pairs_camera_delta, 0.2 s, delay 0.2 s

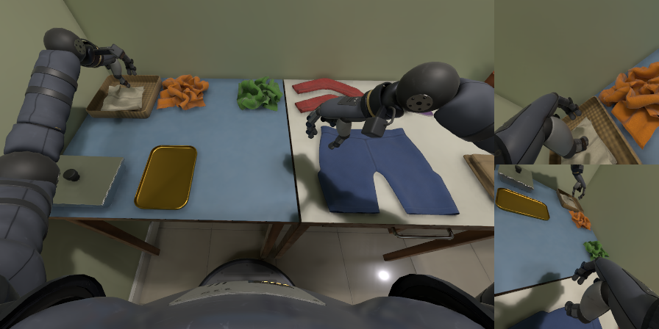R 190 -66 508, 0 54 84, -71 -60 38, 40, tips 15 19 124, 23 74 125, 6 74 125, -10 40 66, -21 39 60. L -404 -297 688, 0 38 92, -3 92 -38, 40, tips 15 -20 124, 24 -74 126, 6 -74 125, -10 -41 64, -22 -40 58. Base. Head 0 57. Camera 515, 0 -54 -84

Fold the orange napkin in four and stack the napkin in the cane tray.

R: position x=+0 y=+0 z=+0 grip=+1 thumb thumb_x=+0 thumb_y=-1 thumb_z=+0 index index_x=+0 index_y=+0 index_z=+0 middle middle_x=+0 middle_y=+0 middle_z=+0 ring ring_x=+0 ring_y=+0 ring_z=+0 little little_x=+1 little_y=+0 little_z=-1 | L: position x=+15 y=+3 z=-31 rotation rx=-2.3 ry=+2.1 rz=+2.7 grip=-1 thumb thumb_x=+0 thumb_y=+1 thumb_z=+0 index index_x=+0 index_y=+0 index_z=+0 middle middle_x=+0 middle_y=+0 middle_z=+0 ring ring_x=+0 ring_y=+1 ring_z=+2 little little_x=+1 little_y=+0 little_z=+1 | base forward=+0 left=+0 turn_left=+0.0
